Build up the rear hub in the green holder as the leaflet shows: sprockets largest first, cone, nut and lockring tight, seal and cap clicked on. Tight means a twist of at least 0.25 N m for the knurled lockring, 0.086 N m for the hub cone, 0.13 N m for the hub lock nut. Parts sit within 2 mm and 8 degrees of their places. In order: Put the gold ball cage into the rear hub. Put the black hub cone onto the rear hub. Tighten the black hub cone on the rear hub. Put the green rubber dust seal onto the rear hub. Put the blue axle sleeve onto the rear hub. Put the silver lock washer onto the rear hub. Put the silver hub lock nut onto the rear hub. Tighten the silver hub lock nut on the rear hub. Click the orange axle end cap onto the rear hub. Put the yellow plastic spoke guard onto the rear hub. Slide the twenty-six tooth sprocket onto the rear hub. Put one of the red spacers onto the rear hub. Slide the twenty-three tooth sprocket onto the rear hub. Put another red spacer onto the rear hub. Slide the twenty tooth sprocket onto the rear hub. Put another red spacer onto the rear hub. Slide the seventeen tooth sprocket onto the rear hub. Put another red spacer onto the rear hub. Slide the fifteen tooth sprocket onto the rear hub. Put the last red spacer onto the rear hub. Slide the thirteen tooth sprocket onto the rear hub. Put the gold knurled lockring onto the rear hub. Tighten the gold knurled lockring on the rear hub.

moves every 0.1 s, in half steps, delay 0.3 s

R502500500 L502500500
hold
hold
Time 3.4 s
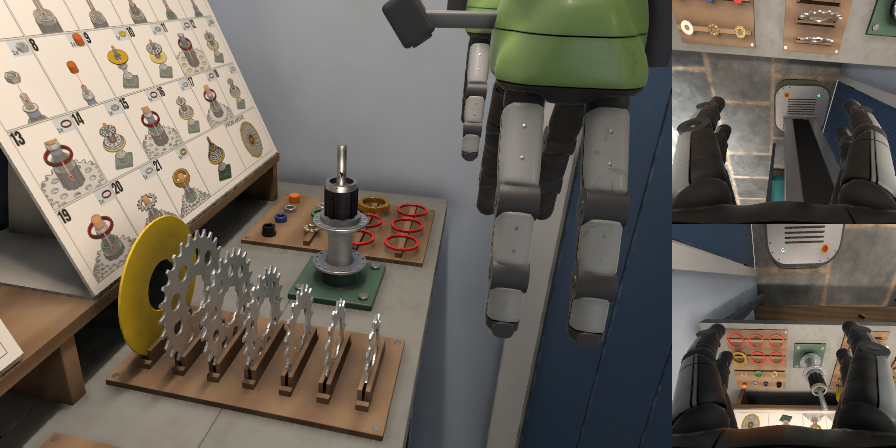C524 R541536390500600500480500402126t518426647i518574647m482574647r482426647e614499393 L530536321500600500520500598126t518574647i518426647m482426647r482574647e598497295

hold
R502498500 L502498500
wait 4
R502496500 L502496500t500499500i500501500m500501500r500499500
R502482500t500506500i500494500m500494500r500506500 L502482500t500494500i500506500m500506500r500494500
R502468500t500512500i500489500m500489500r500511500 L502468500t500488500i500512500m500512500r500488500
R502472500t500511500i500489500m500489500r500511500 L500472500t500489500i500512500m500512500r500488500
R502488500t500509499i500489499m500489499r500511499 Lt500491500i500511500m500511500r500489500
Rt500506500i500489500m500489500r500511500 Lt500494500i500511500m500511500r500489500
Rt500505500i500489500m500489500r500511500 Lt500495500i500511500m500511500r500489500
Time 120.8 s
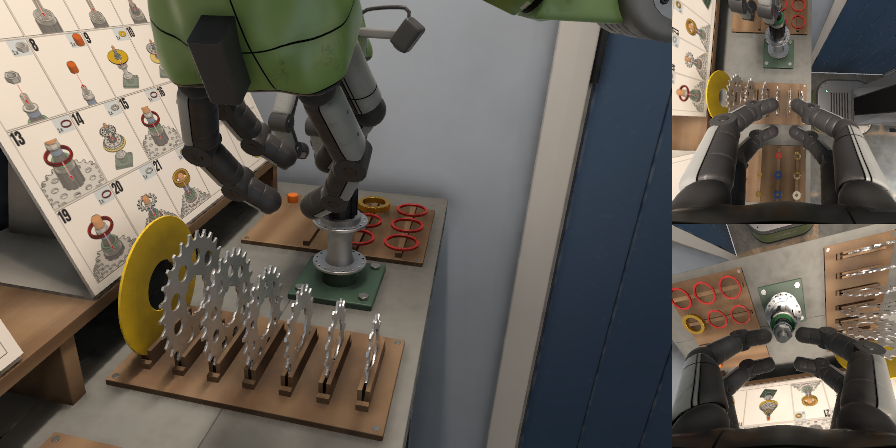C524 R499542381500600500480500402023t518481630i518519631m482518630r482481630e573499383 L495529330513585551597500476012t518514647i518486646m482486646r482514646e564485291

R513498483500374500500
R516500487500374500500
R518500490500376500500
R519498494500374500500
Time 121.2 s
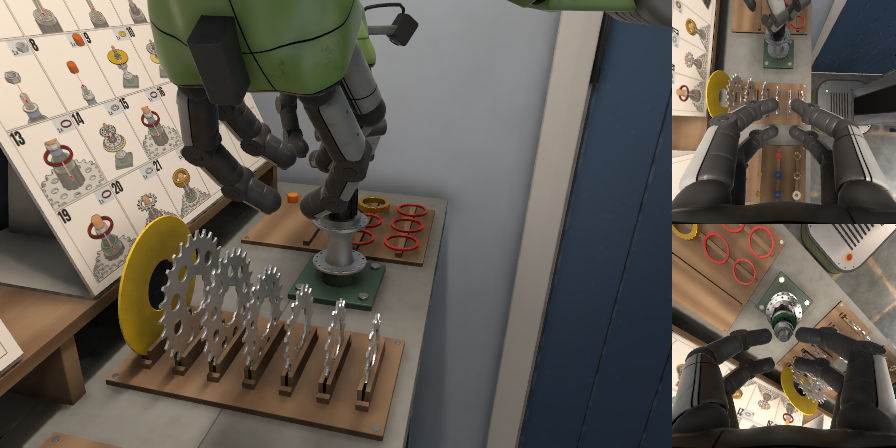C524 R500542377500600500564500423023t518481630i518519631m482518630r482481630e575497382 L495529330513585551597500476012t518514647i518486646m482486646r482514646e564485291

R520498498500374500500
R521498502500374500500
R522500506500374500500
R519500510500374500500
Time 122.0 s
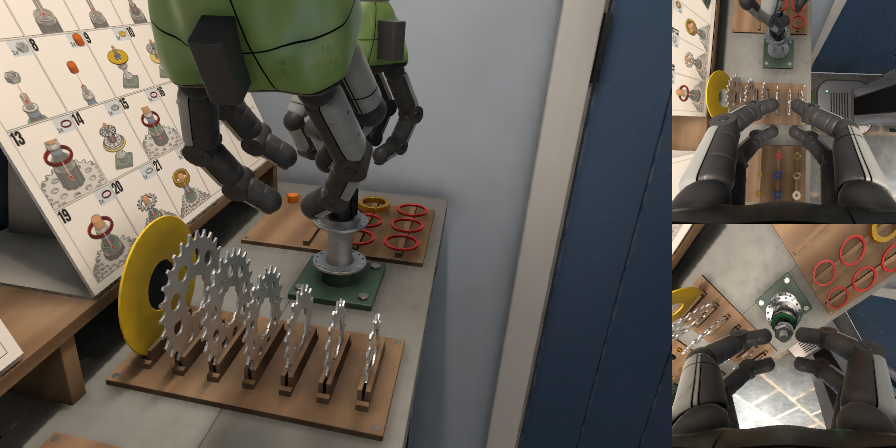C524 R507542378500600500554500584022t518481630i518519631m482518630r482481630e583491382 L496529330513585551597500476012t518514647i518486646m482486646r482514646e564485291

R504498507500452500500t501500500i500495500m500496500r500504500e502480502 Le498502500
Rt500500499i500496498m500497498r500503498
Rt500501499i500496497m500497498r500503498
Rt500503499i500494497m500496498r500504498
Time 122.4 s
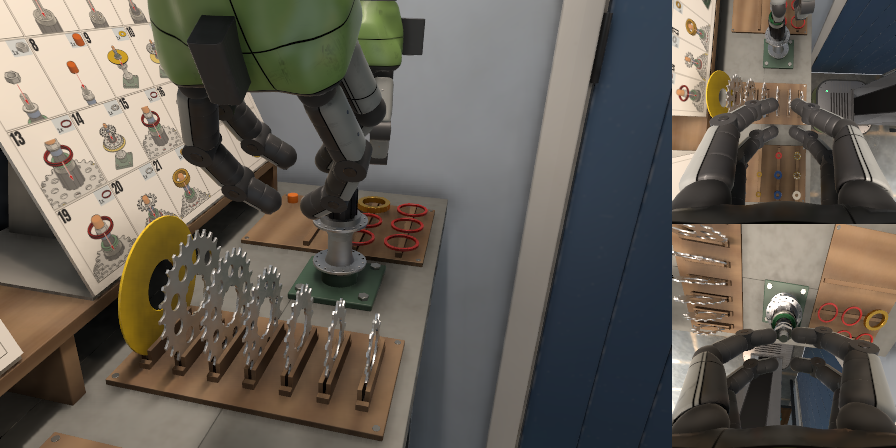C524 R508542380500600500502500600013t518486630i518515631m482513630r482487630e585487383 L496529330513585551597500476012t518514647i518486646m482486646r482514646e564486291

R501500496500532500500i500495498
R500500488500578500500t500504499i500494498m500497499r500503499
R497500484500612500500t500504498i500493497m500497499r500503499
R492500483500624500500
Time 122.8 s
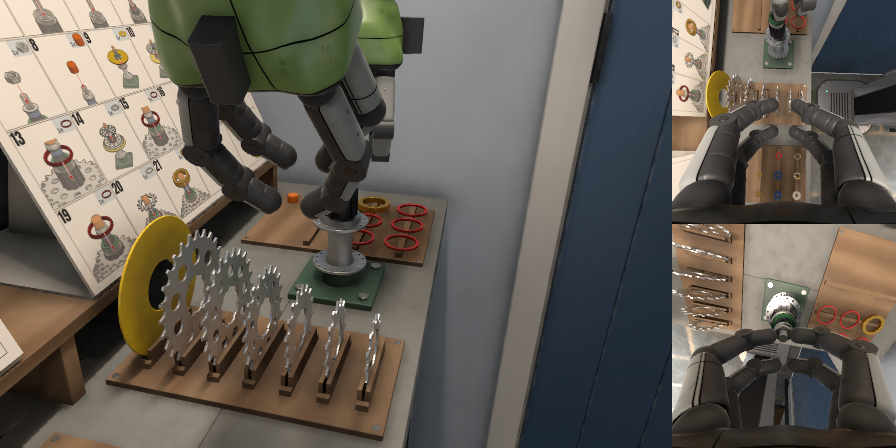C524 R508542380500600499509501600012t518486630i518513630m482509628r482491628e585487383 L495529330513585551597500476012t518514647i518486646m482486646r482514646e564486291

R489502486500626500500t500505497r500502499
R487502488500626500500i500492496m500498499r500502499
R484500493500626500500i500491496m500497499r500503499
R483500495498624500500
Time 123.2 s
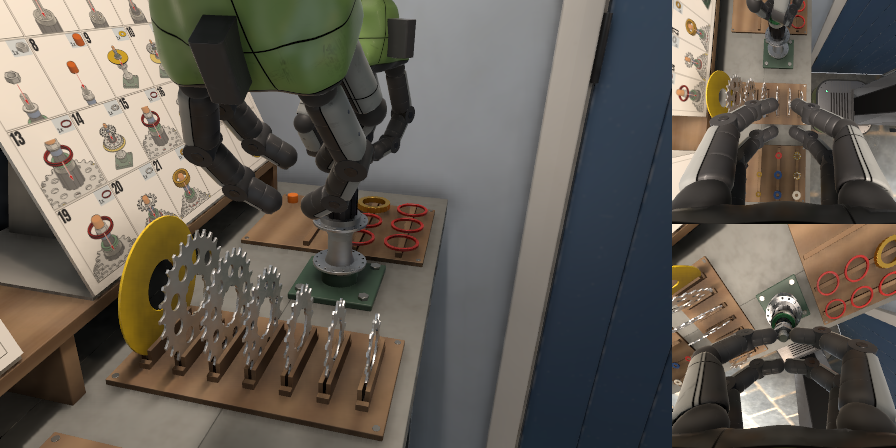C524 R505542376500600500586500552011t518486630i518514630m482507628r482493628e582491382 L496529330513585551597500476012t518514647i518486646m482486646r482514646e564486291

R484500501498624500500i500492496m500498499r500501499
R483500506498624500500t500504498i500493497m500499500
R484502510500624500500t500504498m500501500r500499500
R486502513500626500500t500503499i500494498m500501501
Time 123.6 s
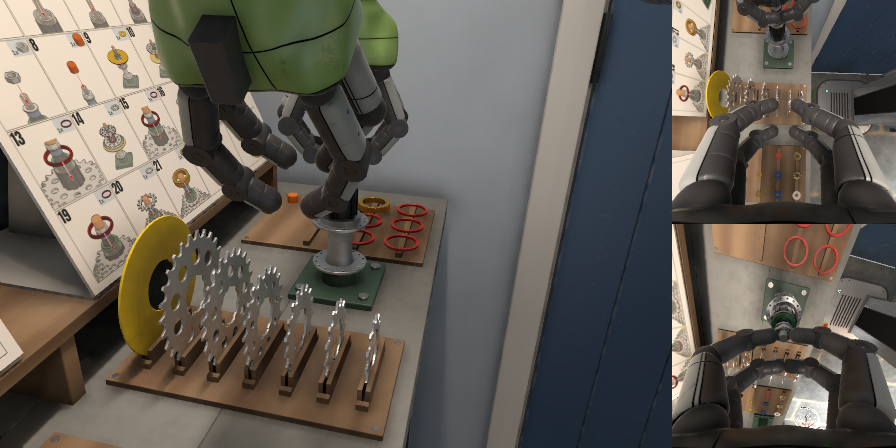C524 R502542376500600500597500477011t518486630i518514630m482507628r482493628e578494381 L496529330513585551597500476012t518514647i518486646m482486646r482514646e564486291

R491502514500624500500i500495498r500499501
R493502518500624500500
R498502519500626500500
R502502520500626500500
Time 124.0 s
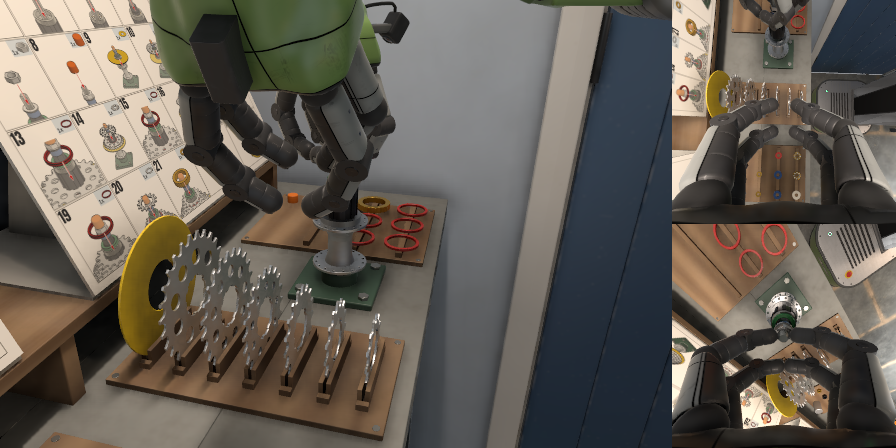C524 R499542378500600500545500411011t518486630i518514630m482508628r482492628e574497382 L496529330512585551597500476012t518514647i518486646m482486646r482514646e564486291

R506502519500624502500
R510502518500624502500
R513502516500626500500
R517502513500626500500
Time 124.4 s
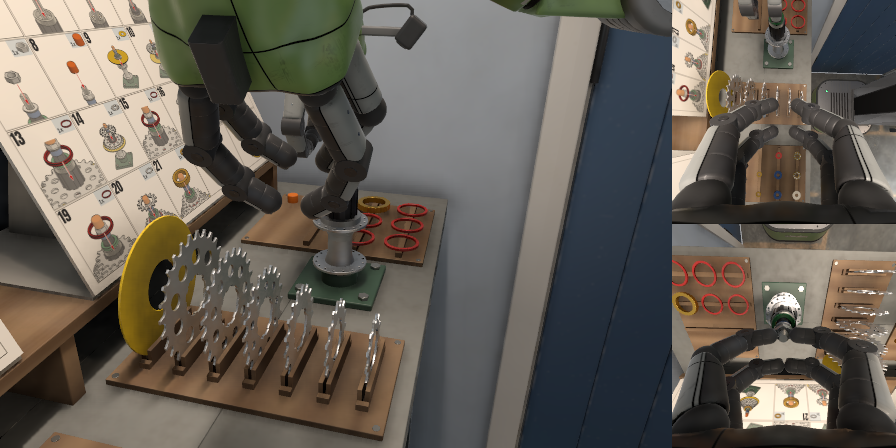C524 R499542382500600500450500414011t518486630i518514630m482508629r482492628e574500383 L496529330513585551597500476012t518514647i518486646m482486646r482514646e564486291

R518502508500624500500
R520502506500624500500
R521502502500624500500
R520502498500626500500
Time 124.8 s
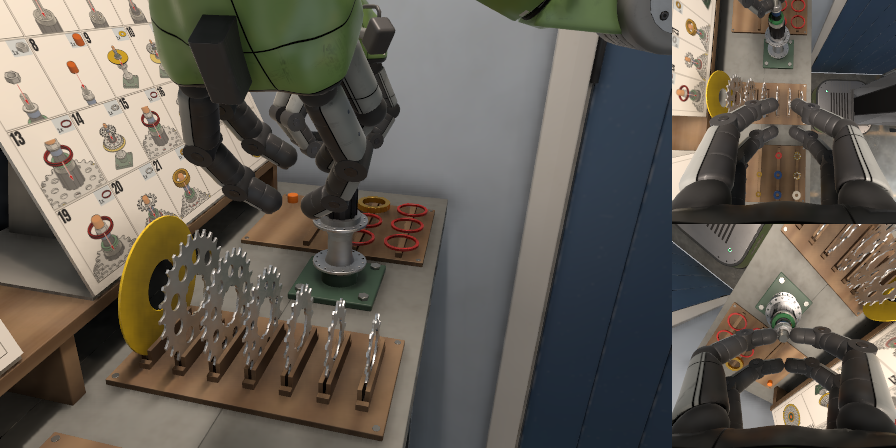C524 R502542384500600500404500473011t518486630i518514630m482508629r482492628e575504384 L496529330513585551597500476012t518514647i518486646m482486646r482514646e564486291

R516502497500600500500t500502499i500498499
R510502498500556500500t500499500i500501500
R506502499500522500500m500501500r500499500
Rt500498500i500502500m500502500r500498500
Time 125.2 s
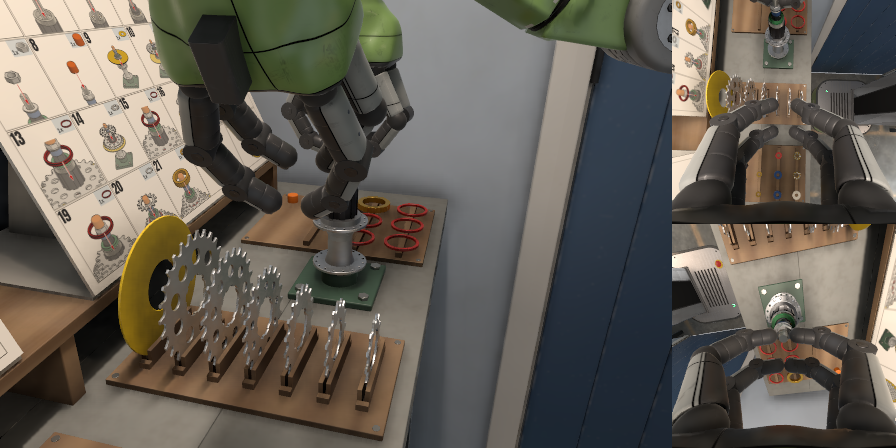C524 R505542384499600500415500552011t518486630i518514630m482508629r482492628e577508384 L496529330513585551597500476012t518514647i518486646m482486646r482514646e564486291

Rt500497500i500503500m500503500r500497500
Rt500496500i500504500m500504500r500496500
Rt500496500i500504500m500508501r500492501
Rt500498501m500508502
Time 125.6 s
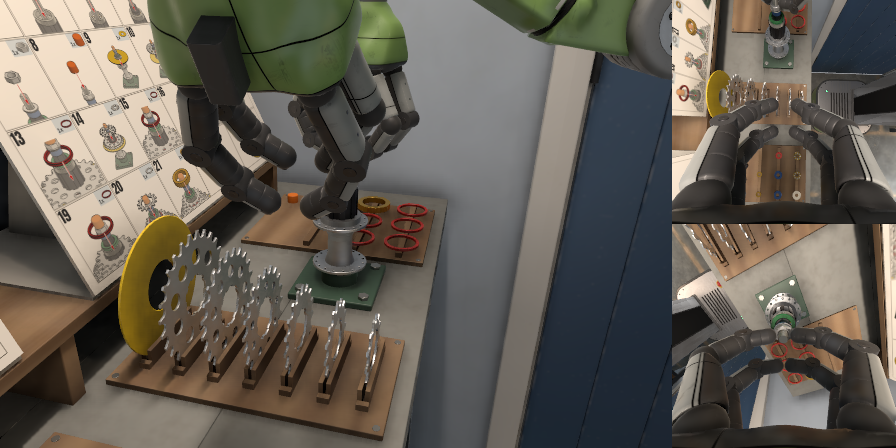C524 R506543384499600499420500560015t518484630i518515630m482509629r482490628e578508384 L495529330513585551597500476012t518514647i518486646m482486646r482514646e564486291

Rr500494502
Rm500504501
R496498503500466500500r500498501
R491498506502416500500
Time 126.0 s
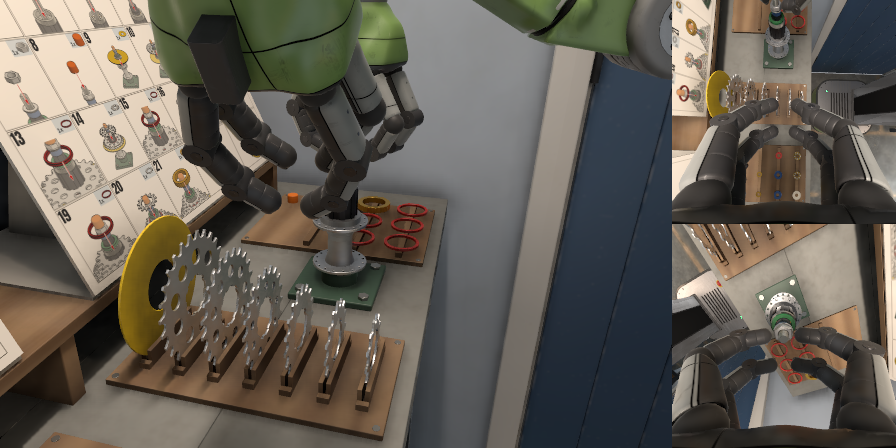C524 R506543384499600500420500560022t518481631i518519630m482517630r482483630e578508384 L495529330513585551597500476012t518514647i518486646m482486646r482514646e564486291

R487498507502384500500
R484498503500376500500
R484498499500374500500
R485498495500374500500
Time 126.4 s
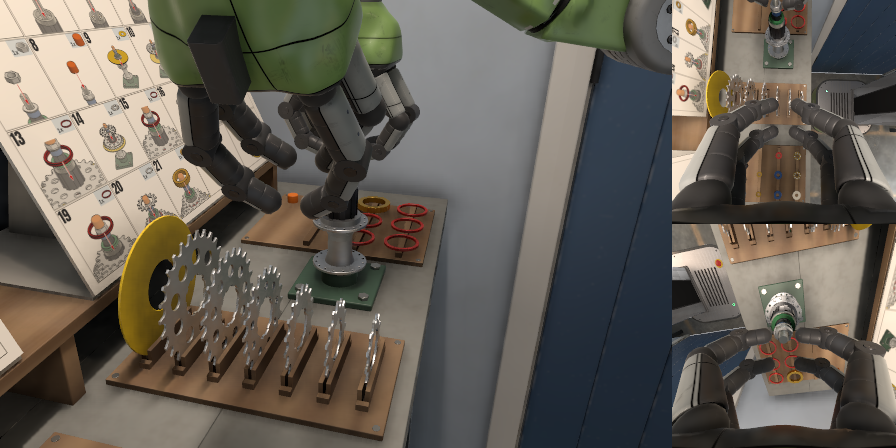C524 R504543384500600500401500517022t518481631i518519630m482519630r482481630e577506384 L495529330513585551597500476012t518514647i518486646m482486646r482514646e564486291

R487498488500374500500
R489496486500374500500
R492498483500374500500
R496498482500374500500
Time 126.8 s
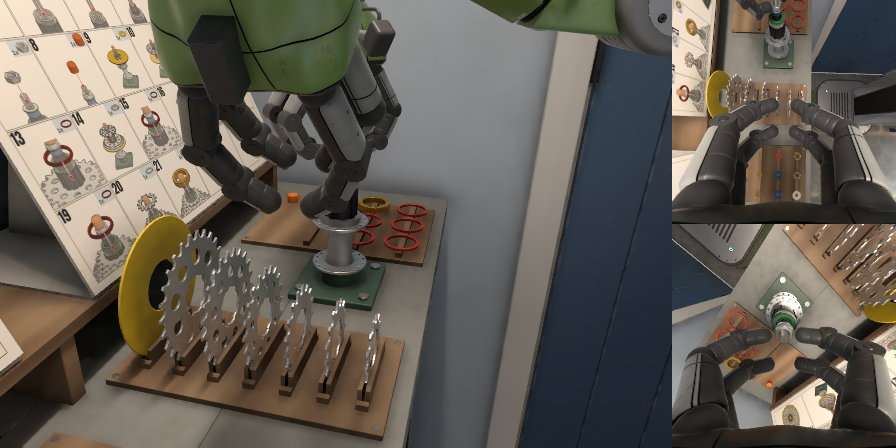C524 R500543383501600500433500426022t518481631i518519630m482519630r482481630e574503384 L495529330513585551597500476012t518514647i518486646m482486646r482514646e564486291

R500498482500374500500
R505498483500376500500
R509498484498376500500
R511498485498374500500
